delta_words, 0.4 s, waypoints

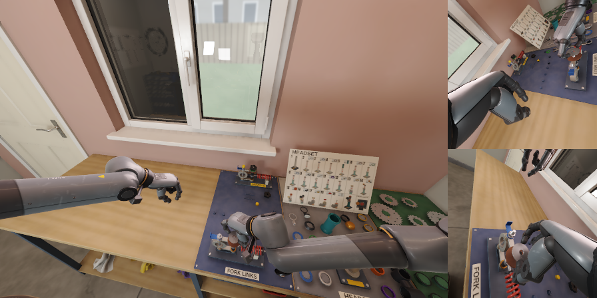R 41 597 268, -4 100 -2, -65 -1 76, 22, tips 17 19 108, 26 72 109, 6 44 68, -13 41 60. L -201 496 366, 1 100 0, -78 1 -62, 3, tips 17 -32 123, 25 -60 125, 6 -44 75, -13 -40 66. Base. Camera 728, 0 58 81, 100 0 0

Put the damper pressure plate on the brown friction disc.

R down 5 close 14t500503500i500496499m500500501r500500500 L right 1 away 1 tipaway 0 close 1t500500500i500500500m500500500r500500500 B500500499
